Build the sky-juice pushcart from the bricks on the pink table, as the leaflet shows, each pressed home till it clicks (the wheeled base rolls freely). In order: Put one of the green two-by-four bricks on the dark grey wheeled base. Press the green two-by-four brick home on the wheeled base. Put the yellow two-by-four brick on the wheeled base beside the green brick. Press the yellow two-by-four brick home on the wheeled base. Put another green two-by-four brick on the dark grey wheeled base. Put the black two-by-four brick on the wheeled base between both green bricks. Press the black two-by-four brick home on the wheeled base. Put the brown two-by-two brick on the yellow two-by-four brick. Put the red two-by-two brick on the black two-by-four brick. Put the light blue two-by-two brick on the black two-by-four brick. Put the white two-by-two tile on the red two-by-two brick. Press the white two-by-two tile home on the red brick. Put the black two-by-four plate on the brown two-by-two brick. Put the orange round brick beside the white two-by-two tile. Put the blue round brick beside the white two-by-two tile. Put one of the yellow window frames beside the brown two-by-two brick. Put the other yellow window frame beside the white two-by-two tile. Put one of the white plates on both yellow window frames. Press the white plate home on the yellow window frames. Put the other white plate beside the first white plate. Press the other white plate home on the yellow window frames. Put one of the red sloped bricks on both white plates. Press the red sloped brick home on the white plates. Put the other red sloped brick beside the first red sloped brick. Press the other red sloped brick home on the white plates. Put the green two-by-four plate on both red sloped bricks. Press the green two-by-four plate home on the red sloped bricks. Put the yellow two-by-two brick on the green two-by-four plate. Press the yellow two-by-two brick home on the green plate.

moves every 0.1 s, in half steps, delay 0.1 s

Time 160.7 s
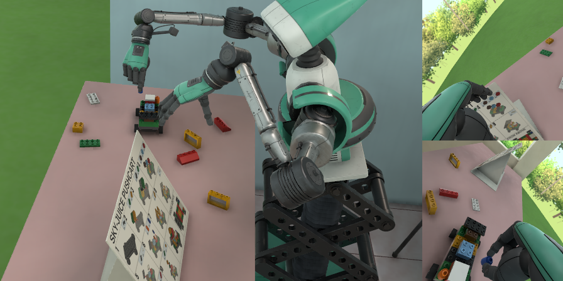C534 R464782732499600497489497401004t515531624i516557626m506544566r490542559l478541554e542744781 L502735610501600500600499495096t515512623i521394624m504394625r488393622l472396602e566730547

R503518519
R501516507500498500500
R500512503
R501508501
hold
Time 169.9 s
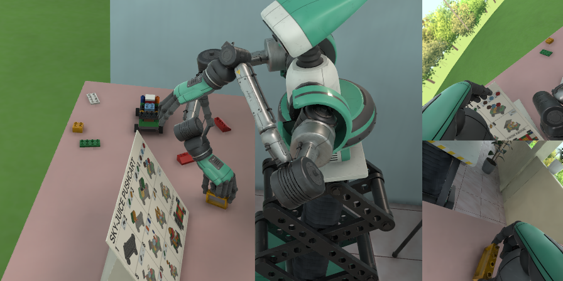C534 R528805625500600500589500454040t515507625i515581626m506543573r490540565l479539559e521751713 L502735610501600500600499495096t515512623i521394624m504394625r488393622l472396602e566730547

R495468507t501519498i501482497m500500497r500500497l501500497
R485456522500498500500m500500497r500500497l500500498
R471448540500494500500m500500497l500500498
R456448559500490500500m500500497r500500497l500501498
R444454572500488500500e491474546
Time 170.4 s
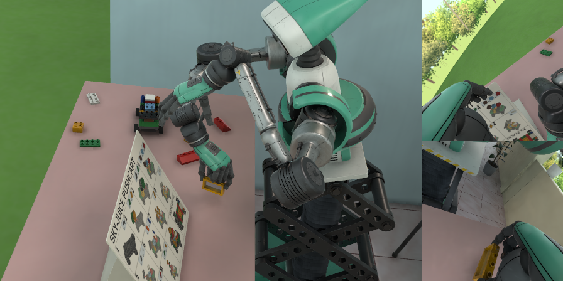C534 R524795630499600500590500456039t515508624i515580625m506543568r490540561l479540555e520747717 L502735610501600500600499495096t515512623i521394624m504394625r488393622l472396602e566730547

R437462582501486501500m500500497r500501497l500501498e492474545
R432466583503486500500e497480544
R432470583501484499500e500484538
R431474585501484499500m500501498r500501498l500501498e500486535
R431476585501486501500e500484533
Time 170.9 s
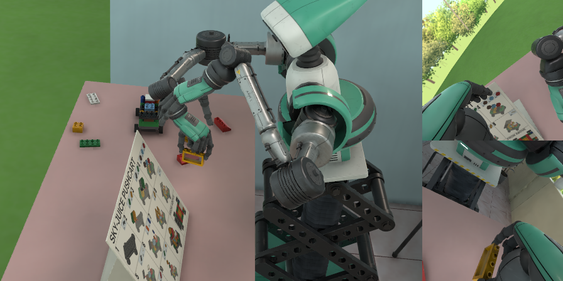C534 R508786650499600499595500468039t515508624i515580625m507543565r490541557l478541552e519742728 L502735610501600500600499495096t515512623i521394624m504394625r488393622l472396602e566730547

R431478585503486500500e500486524
R429478586503486500500m500501499r499502499e502484520
R431482587501486499500e502474517
R434482587501486501500e502466517
R436484590501484501500e502464514
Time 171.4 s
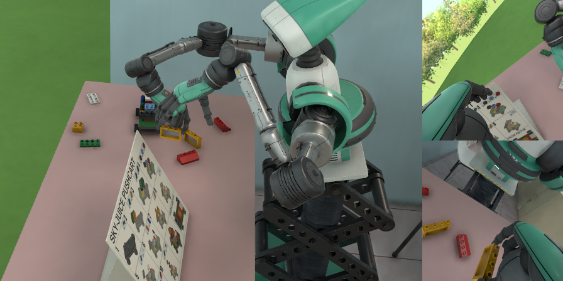C534 R491780672500600500598500480040t515508624i515580625m506545563r490543555l478542550e519738735 L502735610501600500600499495096t515512623i521394624m504394625r488393622l472396602e566730547

R439486593501484501500e502468511
R444488596503486500500e504472513
R454490601503486500500e506466519
R465494605503484500500e510456523
R475498606500486500500e513458532
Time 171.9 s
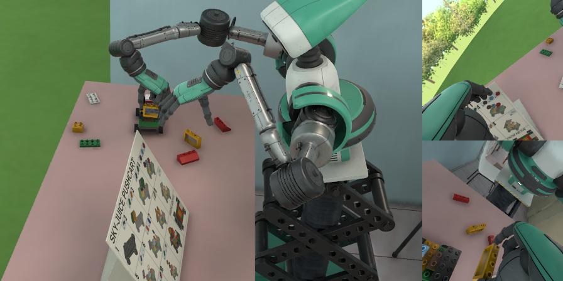C534 R476777699499600500600501494040t515508624i515580625m506545563r490543555l478542550e520727741 L501735610501600500600499495096t515512623i521394624m504394625r488393622l472396602e565730547

R485506605500486500500e515472540
R493514587500488500500e512490540
R497518559e507498529
R499518531501496501500
R501514513
